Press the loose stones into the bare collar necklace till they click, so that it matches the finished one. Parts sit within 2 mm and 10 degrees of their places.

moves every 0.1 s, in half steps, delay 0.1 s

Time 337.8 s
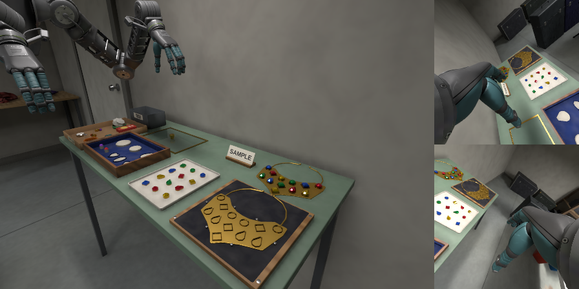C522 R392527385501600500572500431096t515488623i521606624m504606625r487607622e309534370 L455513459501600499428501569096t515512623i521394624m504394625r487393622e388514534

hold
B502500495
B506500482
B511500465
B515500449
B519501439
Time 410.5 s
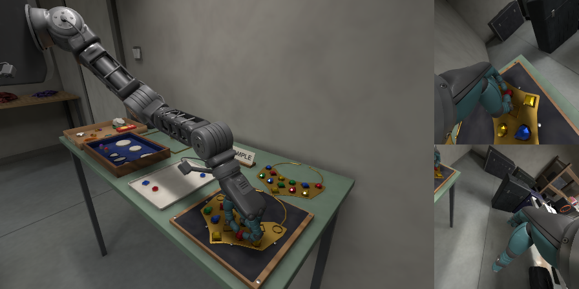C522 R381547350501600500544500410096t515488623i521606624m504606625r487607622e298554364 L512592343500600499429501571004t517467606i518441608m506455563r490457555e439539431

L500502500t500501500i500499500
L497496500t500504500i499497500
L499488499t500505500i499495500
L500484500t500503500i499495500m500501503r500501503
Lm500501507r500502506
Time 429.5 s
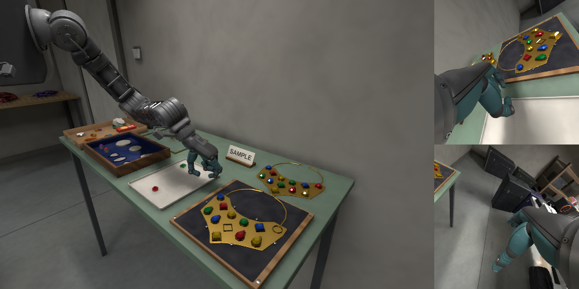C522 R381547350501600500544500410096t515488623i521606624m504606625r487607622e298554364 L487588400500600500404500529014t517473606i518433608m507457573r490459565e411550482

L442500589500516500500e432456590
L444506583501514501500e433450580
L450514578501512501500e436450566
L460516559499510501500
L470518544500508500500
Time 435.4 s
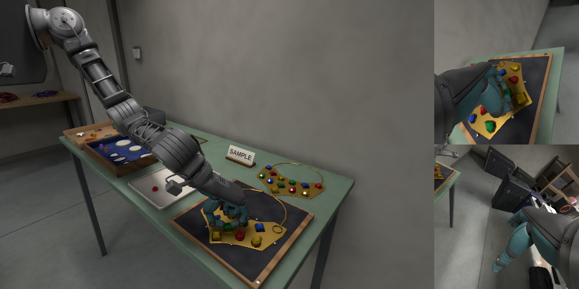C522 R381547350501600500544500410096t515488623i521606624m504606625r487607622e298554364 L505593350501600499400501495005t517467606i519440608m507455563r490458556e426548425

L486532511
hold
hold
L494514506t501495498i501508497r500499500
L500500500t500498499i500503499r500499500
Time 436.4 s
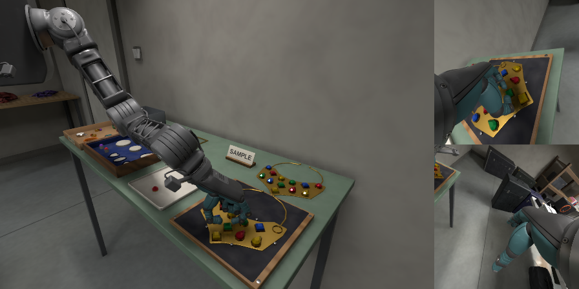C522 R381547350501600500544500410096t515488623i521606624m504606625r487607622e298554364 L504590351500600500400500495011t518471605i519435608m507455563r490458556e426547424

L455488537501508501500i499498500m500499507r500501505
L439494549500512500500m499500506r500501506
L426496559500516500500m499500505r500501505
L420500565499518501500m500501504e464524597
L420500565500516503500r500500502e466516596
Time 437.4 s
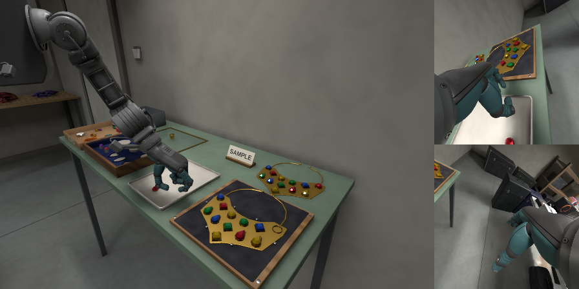C522 R381547350501600500544500410096t515488623i521606624m504606625r487607622e298554364 L467588380501600500402501522015t518474606i518432608m507457574r490460566e408557467

L433514555500514503500e460478579
L446516542500510503500
L463516531500508500500
L477514517
L489510508
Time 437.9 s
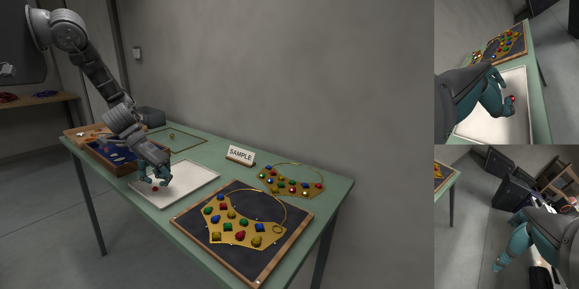C522 R381547350501600500544500410096t515488623i521606624m504606625r487607622e298554364 L452592392500600500405500532015t518474606i518432608m507457574r490460566e397552486

L497506503
hold
hold
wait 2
L500512500t500495500i500505500
L500522500
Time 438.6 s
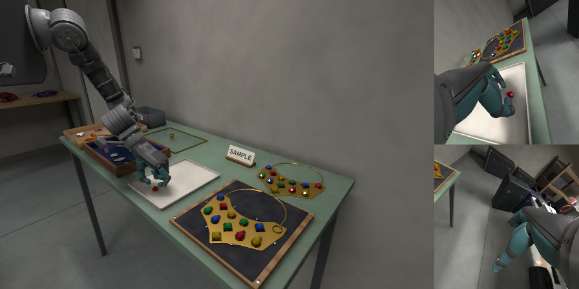C522 R381547350501600500544500410096t515488623i521606624m504606625r487607622e298554364 L451593393500600500405500532015t518474606i518432608m507457574r490460566e396551487

L497520500i500505500
L500510500i501505500
Lt500499500i501505500
Lt500503500i501505500
Lt500500499i500501499
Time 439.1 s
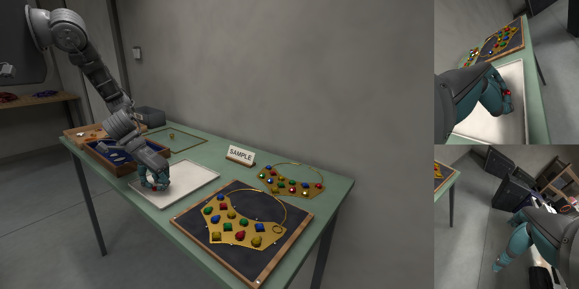C522 R381547350501600500544500410096t515488623i521606624m504606625r487607622e298554364 L451596393500600500405500532006t518469606i518439608m507457574r490460566e395552487

Lt500497499i500502498m500500498r500500498
Lm500500497r500500497
L501498499t500495499i500504499m500500497
L509480494500502500500i501506498m500500497r500500497
L518462490500504500500t500495497i501507497m500500497r500500497
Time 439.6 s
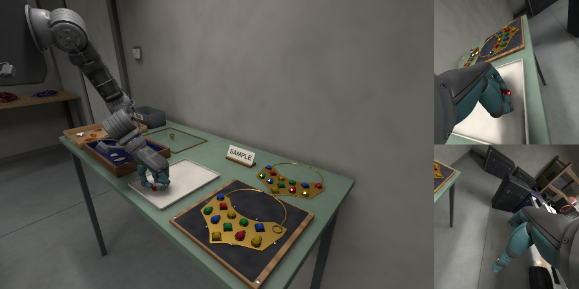C522 R381547350501600500544500410096t515488623i521606624m504606625r487607622e298554364 L451596393500600500405500532006t518469606i518440608m507456571r490460563e395552487

L537462480500506500500t501494497i502508496m500500497
L552474471500508500500t501493496m500500497r500499497e552502471
L571484458500510500500e565500461
L587492451500512500500t500492496i501510495m500500497r500499498e571498452
L592498448500514500500m500500497r500499498
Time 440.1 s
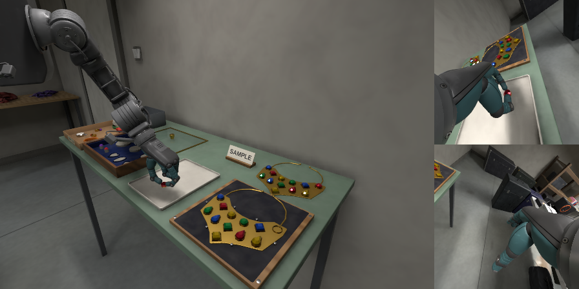C522 R381547350501600500544500410096t515488623i521606624m504606625r487607622e298554364 L463588387500600500407500538005t518468607i519440609m507456567r490459559e406552481

L591500450500514500500
L591500450499514501500
L592500448497514500500m500499498r500499498
L592500448499514499500
L591500450500514500500
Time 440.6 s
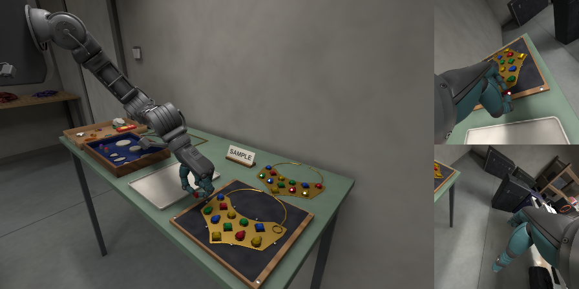C522 R381547350501600500544500410096t515488623i521606624m504606625r487607622e298554364 L488588372499600500413499550006t518468607i518440609m507456564r490458557e424550465

L591500450500514500500
L591500450499514499500
L591500450499514499500
L591502450499514499500
L585502452499512499500
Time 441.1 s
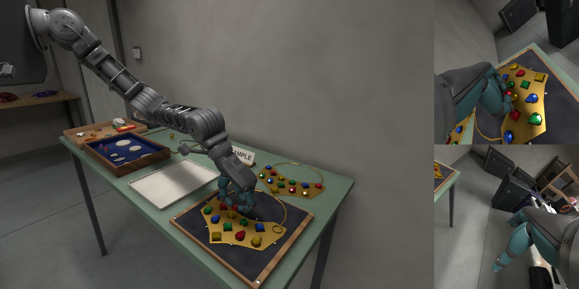C522 R381547350501600500544500410096t515488623i521606624m504606625r487607622e298554364 L513588359499600500421499561006t518468607i518440609m507455562r490457555e438542445

L577504455499512499500
L561506465499510499500
L543506475501506499500
L521506485501504499500
L511502492
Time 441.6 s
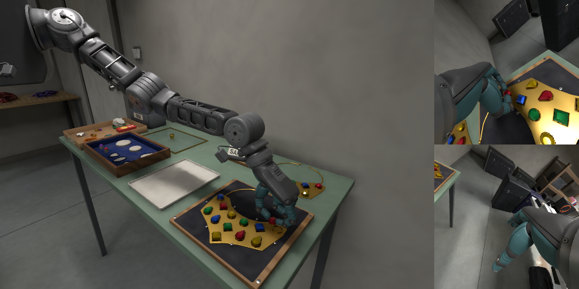C522 R381547350501600500544500410096t515488623i521606624m504606625r487607622e298554364 L532589348499600500427499568006t518468607i518440609m507455562r490457555e446527422

hold
hold
L499502499
hold
hold
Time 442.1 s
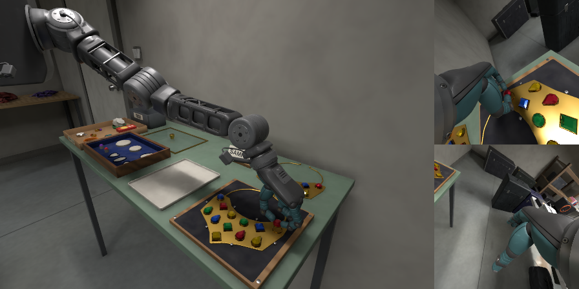C522 R381547350501600500544500410096t515488623i521606624m504606625r487607622e298554364 L533589347500600500427500569006t518468607i518440609m507455562r490457555e447524419

hold
hold
L501508501
L504514501
L503514500
L500510500
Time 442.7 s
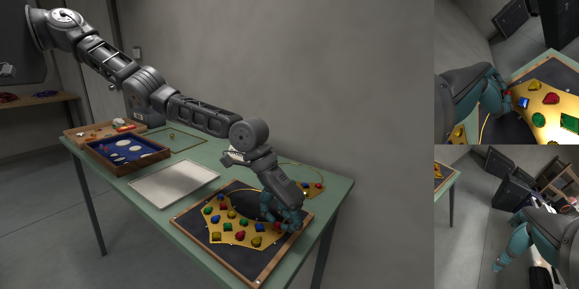C522 R381547350501600500544500410096t515488623i521606624m504606625r487607622e298554364 L534591347500600500427500569006t518468607i518440609m507455562r490457555e447523417

L499512501
L496516504
L493522504
L489530508
L487530510
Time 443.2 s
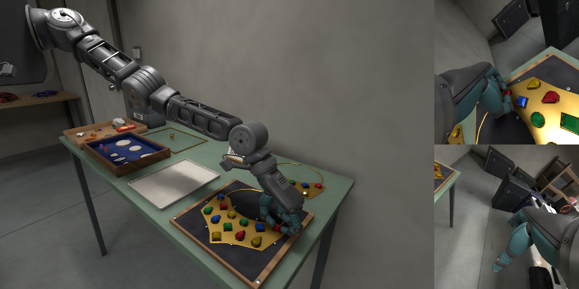C522 R381547350501600500545500410096t515488623i521606624m504606625r487607622e298554364 L534593347500600499427501569006t518468606i518440608m507455562r490457555e446523417

hold
L487528507
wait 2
L493514504t500494498i501508497
L500502500t500498499i500503499
L500496500t500501500i500499500
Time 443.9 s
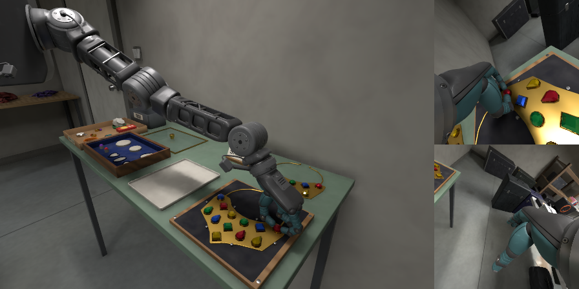C522 R381547350501600500544500410096t515488623i521606624m504606625r487607622e298554364 L534593347500600499427501569006t518468606i518439608m507455562r490457555e446524417

L500490500t500504500i500497500
L500478500t499506500i499495500
L500468500t498515502i498483499m500501505r500502505
L497452503t497519510i497479509m500501506r500501505
L490438507t497515509m500499507r500501505
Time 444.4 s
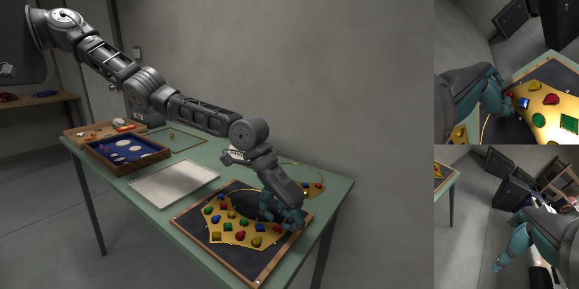C522 R381547350501600500544500410096t515488623i521606624m504606625r487607622e298554364 L534589347500600500427500569016t517475606i517433608m507456563r490458556e447524418

L479430515m500500506r500501506
L467428521t500503502m499500506
L459434527r500501504
L455442528r500500502
L455454528m500500501
